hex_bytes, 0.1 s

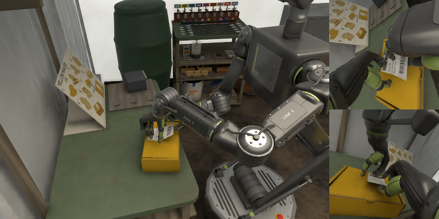R -4 617 723, -59 79 -14, -79 -55 27, 11, tips 15 28 124, 15 65 126, 6 43 74, -10 40 66, -22 39 59. L -60 632 686, -3 98 -20, 59 -15 -80, 49, tips 15 -15 124, 24 -79 125, 6 -79 125, -10 -40 67, -22 -39 59. Base. Camera 1504, -2 59 81, 100 3 0

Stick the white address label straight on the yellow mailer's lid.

800800800800800800E21800800800800800800800800800800800800800800800800800800800800800674800800800800800800800800800800800800800800800800800800
